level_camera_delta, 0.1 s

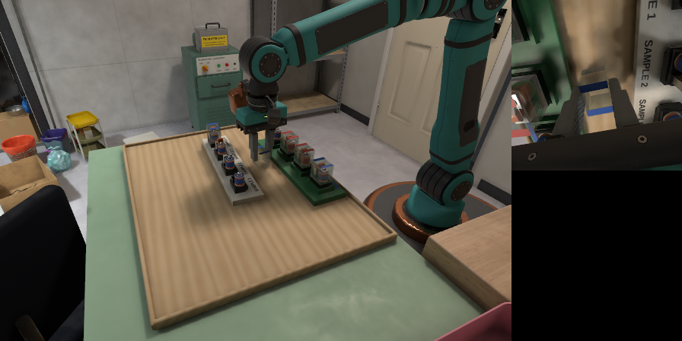R 13 384 678, 0 100 0, -87 0 -48, 29. Camera 1263, 0 54 84, 100 0 0

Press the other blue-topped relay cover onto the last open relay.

R500495500500500500494
